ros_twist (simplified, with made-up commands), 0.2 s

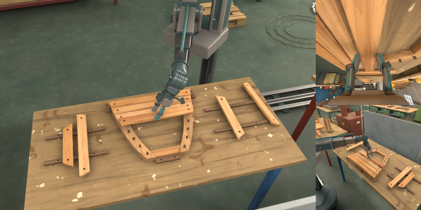R 703 232 78, 36 -31 -88, 65 76 0, 45. Base. Camera 1467 807 1156, -55 -41 -73, -59 81 0

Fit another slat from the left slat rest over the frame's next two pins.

twist: {linear: {x: 0.002, y: 0.001, z: -0.007}, angular: {x: 0.00, y: 0.00, z: -0.04}}
gripper: {position: 0.036}
cmd_vel: {linear: {x: 0.000, y: 0.000}, angular: {z: 0.00}}
